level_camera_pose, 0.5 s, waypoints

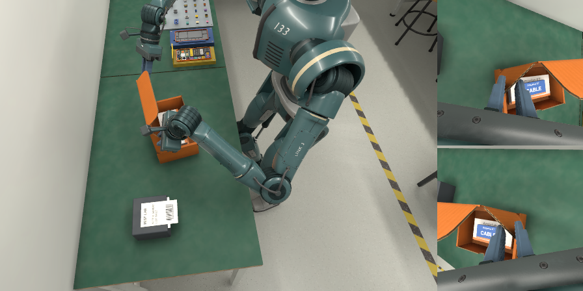R -264 759 749, -22 84 -50, -58 30 76, 17. L -179 758 476, -48 84 26, 1 -29 96, 17. Base. Camera 952, 0 86 51, 100 0 0
R434690437478584450442530576017 L455690369452584526501471596017 B500500500

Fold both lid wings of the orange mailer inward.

R437689435479583448467545583014 L456689373453583529477457587014
